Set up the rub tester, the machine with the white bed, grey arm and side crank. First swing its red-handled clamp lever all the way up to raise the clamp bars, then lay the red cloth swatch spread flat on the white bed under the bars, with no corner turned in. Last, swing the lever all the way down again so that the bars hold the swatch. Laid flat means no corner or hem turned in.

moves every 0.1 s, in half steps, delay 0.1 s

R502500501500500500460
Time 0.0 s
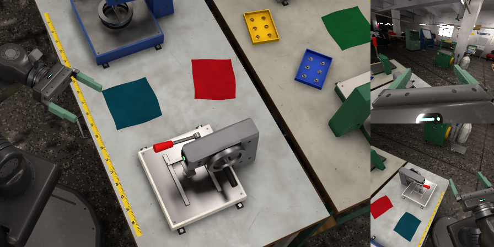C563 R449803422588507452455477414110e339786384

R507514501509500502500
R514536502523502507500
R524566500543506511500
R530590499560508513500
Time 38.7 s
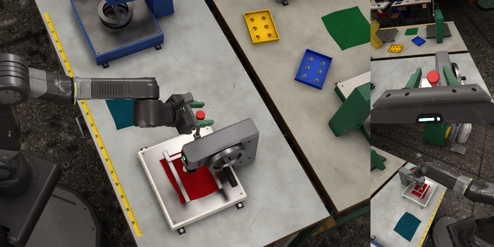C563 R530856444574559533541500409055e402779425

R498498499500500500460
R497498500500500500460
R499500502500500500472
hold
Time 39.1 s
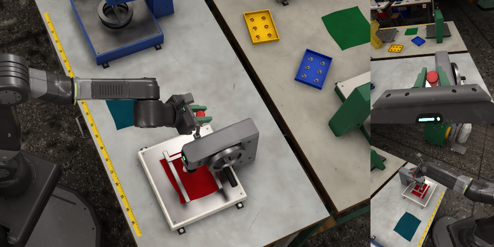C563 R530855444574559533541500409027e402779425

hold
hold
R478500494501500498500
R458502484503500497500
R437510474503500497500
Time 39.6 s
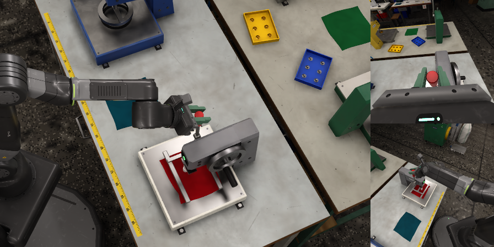C563 R529855444574558533541500409027e401779425

R427520471501500496500
R423530470501500496500
R427540471503500497500
R433550473503500497500
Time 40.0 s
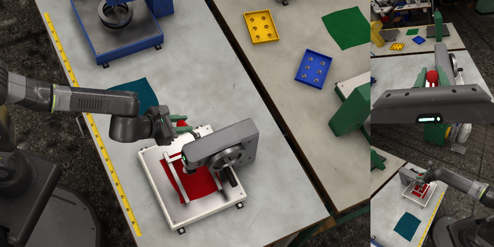C563 R514860437577554534541500409027e391776422

R439558476503500497500
R448562481503500497500
R458562484
R467556489501498498500
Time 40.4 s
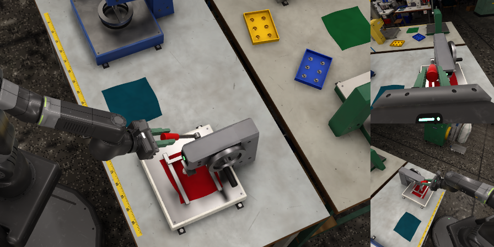C563 R502871432579551535540500409027e388776419

R477548493500498497500
R484536497500500497500
R490526499501500498500
R492524501
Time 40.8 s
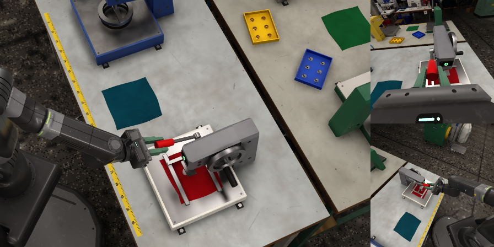C563 R498881430580549535541500409027e393777417

R492522501500500500500
hold
R494510500
hold
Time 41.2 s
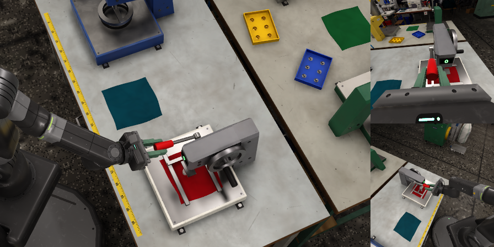C563 R497883429580548536541500409027e396778416

hold
R499500502500500500500
hold
hold
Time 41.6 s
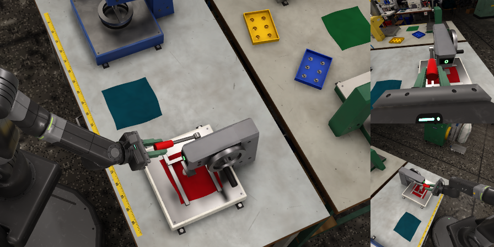C563 R498883430580548536541500409027e396778416

hold
hold
R499500502500500500500
hold
hold
R499500502
R499500502500500500533
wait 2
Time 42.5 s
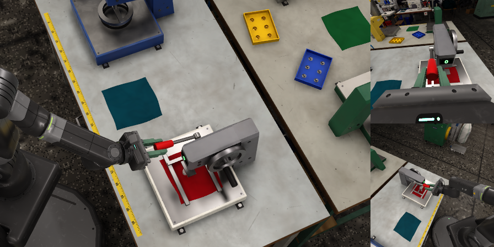C563 R498883430580548536541500409027e396778416

hold
hold
hold
R494498500
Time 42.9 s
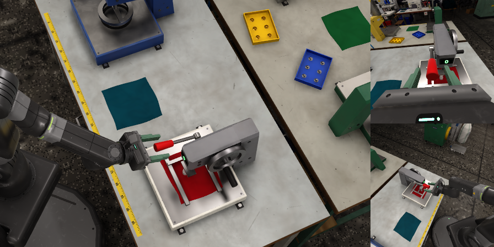C563 R498883430580548536541500409060e396778416

R481494494
R464486487499500502540
R445468478499500502540
R433456473500500500540
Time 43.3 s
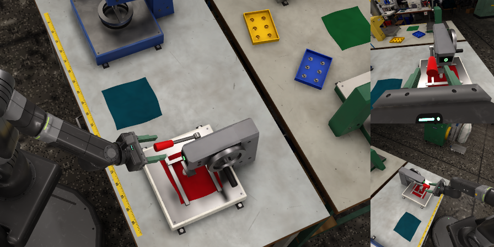C563 R494882428580548536541500409060e392777416

R430450471500500500540
R434454472500500500538
R448462478
R462474485
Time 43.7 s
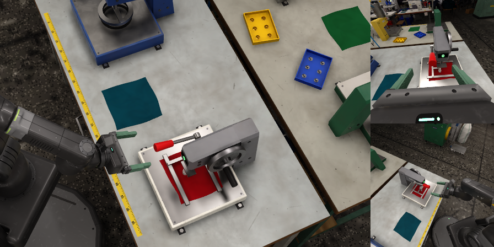C563 R480872422580548536541500409100e371774420

R481486491
hold
hold
hold
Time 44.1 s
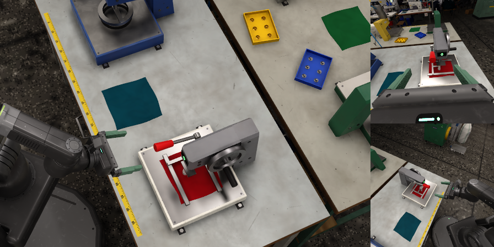C563 R475868420580548536541500409110e364775422

hold
hold
hold
hold
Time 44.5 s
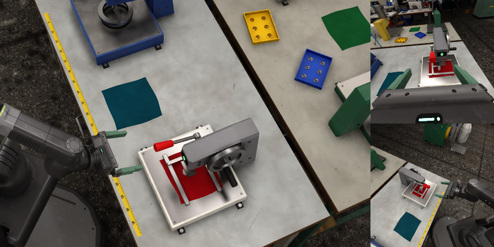C563 R475869420580548536541500409110e364775422

hold
hold
hold
hold
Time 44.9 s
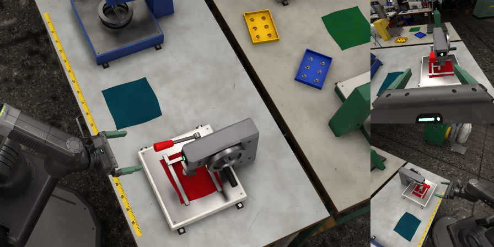C563 R475869420580548536541500409110e364775422

done
